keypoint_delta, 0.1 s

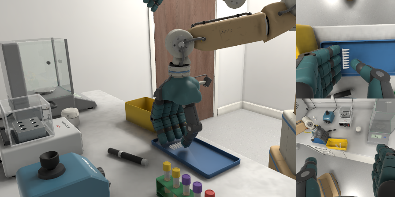R 75 -99 1217, -37 73 -57, -72 16 67, 156, tips 0 -96 181, 43 93 184, 14 93 184, -14 93 184, -43 93 184. L 77 327 713, -1 100 0, 54 1 -84, 26, tips 0 27 180, 43 -25 184, 14 -25 184, -14 -25 184, -43 -25 184. Camera 366, -1 28 96, 100 5 0

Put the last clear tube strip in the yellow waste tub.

R500500500 L500507499497500504502500496t500500500i500500500m500500500r500500500l500500500
